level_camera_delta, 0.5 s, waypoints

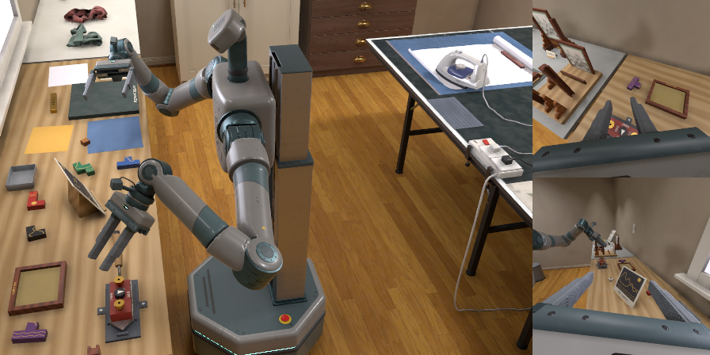R -548 934 1790, -5 23 -97, -99 11 8, 128. L -409 1015 1056, -54 70 -46, -70 -7 71, 43. Base. Camera 2016, 0 58 81, 100 -1 0

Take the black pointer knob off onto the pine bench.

R500500501500500500500 L527553526523458477500 B500500500
